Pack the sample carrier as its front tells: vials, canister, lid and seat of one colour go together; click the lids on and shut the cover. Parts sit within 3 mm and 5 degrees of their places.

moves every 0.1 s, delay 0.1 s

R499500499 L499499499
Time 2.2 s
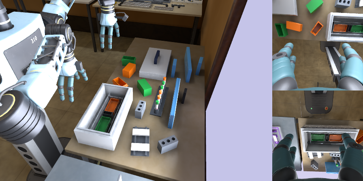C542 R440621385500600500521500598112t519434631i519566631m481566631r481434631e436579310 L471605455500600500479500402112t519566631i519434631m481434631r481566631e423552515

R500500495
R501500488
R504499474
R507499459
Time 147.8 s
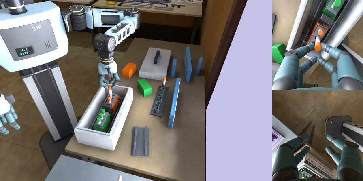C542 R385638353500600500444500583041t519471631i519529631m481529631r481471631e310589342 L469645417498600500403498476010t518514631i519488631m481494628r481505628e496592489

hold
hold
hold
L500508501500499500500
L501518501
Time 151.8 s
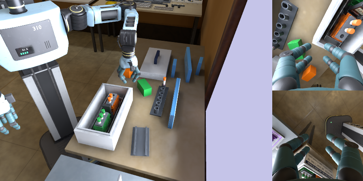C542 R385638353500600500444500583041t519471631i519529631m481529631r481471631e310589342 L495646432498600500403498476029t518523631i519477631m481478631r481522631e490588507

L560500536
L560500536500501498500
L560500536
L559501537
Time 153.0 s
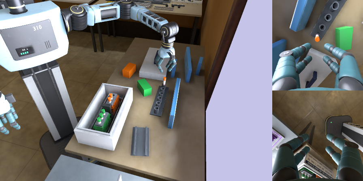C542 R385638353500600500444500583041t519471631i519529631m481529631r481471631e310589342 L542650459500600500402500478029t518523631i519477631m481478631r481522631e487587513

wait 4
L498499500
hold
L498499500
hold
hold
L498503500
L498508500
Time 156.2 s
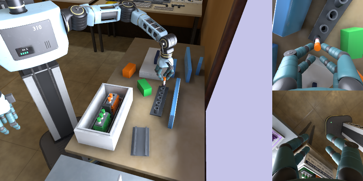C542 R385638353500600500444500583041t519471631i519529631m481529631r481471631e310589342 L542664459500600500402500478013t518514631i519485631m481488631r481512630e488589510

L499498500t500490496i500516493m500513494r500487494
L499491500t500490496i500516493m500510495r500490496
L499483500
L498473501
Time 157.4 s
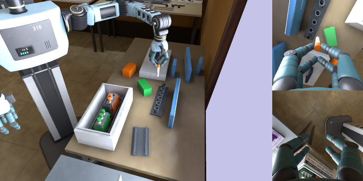C542 R385638353500600500444500583041t519471631i519529631m481529631r481471631e310589341 L528636452501600500400501490010t518513630i519487630m481494628r481506628e485585515

L432489466500513501500
L431495465500513501500
L430498465500513501500
L430500465500512501500
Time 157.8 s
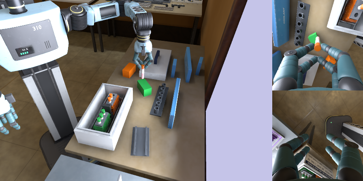C542 R385638353500600500444500583041t519471631i519529631m481529631r481471631e310589341 L508632441501600500400501505010t518513630i519487630m481494628r481506628e486585514

L430502465500512501500
L431504466499512501500e518509465
L433506467499511501500e517510461
L445508473499509501500e514509463
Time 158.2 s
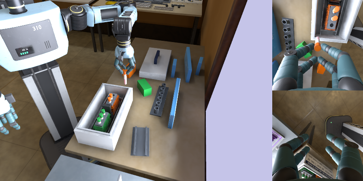C542 R385638353500600500444500583041t519471631i519529631m481529631r481471631e310589341 L486633430501600500402501518010t518513630i519487630m481494628r481506628e490587507

L459510480e510509469
L475508489e506505482
hold
L494501499
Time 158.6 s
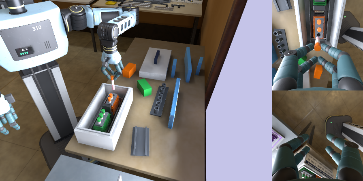C542 R385638353500600500444500583041t519471631i519529631m481529631r481471631e310589341 L474636423501600500403501524010t518513630i519487630m481494628r481506628e494590497

hold
hold
L499500500
L499501500
L500507500
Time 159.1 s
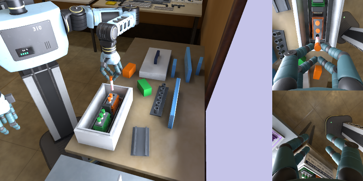C542 R385638353500600500444500583041t519471631i519529631m481529631r481471631e310589341 L473636423500600500403500524010t518513630i519487630m481494628r481506628e494590496

L500515500500501500500
L500521501
L500524501
L500522501
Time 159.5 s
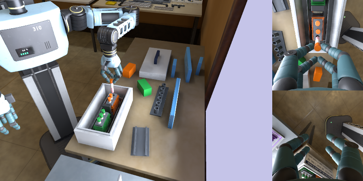C542 R385638353500600500444500583041t519471631i519529631m481529631r481471631e310589341 L473641423500600500403500524010t518513630i519487630m481494628r481506628e494591496

L499518501500500500500
L499512501
hold
hold
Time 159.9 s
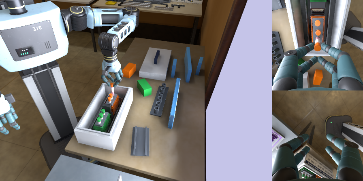C542 R385638353500600500444500583041t519471631i519529631m481529631r481471631e310589341 L473646423500600500403500525010t518513630i519487630m481494628r481506628e494593496

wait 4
L500499501
hold
hold
hold
L499508501
L499517501
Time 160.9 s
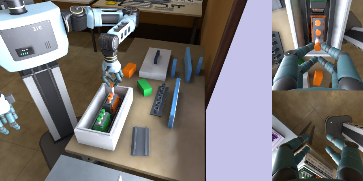C542 R385638353500600500444500583041t519471631i519529631m481529631r481471631e310589341 L473647423500600500403500525010t518513630i519487630m481494628r481506628e494593497

L499526501
L499529501
L499525501
L499519501
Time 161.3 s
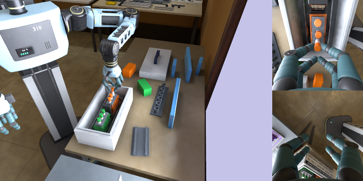C542 R385638353500600500444500583041t519471631i519529631m481529631r481471631e310589341 L473655423500600500403500525010t518513630i519487630m481494628r481506628e494594496

hold
L499505501
hold
hold
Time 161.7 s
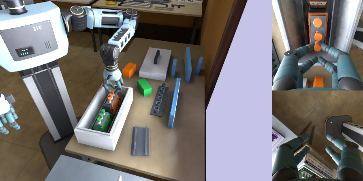C542 R385638353500600500444500583041t519471631i519529631m481529631r481471631e310589341 L473658423500600500403500525010t518513630i519487630m481494628r481506628e494596496

hold
Lt500493498i500513495m500506497r500494497
Lt500498499i500504498m500502499r500498499
Lt500501500i500499500m500499500r500501500
Lt500503500i500497500m500497500r500503500
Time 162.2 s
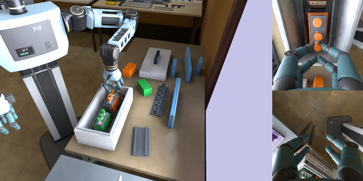C542 R385638353500600500444500583041t519471631i519529631m481529631r481471631e310589341 L473658423500600500403500525012t518514631i519486631m481494628r481506628e494596496

Lt500505500i500495500m500495500r500505500
Lt500518500i500482500m500480502r500520502
Lt500523500i500476500m500471502r500529502
Li500480500m500474502r500526502
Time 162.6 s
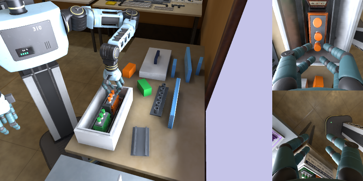C542 R385638353500600500444500583041t519471631i519529631m481529631r481471631e310589341 L473658423500600500403500525033t518525631i519476631m481483630r481517630e494596496

Lm500483501r500517501
hold
Lm500496500r500504500
hold
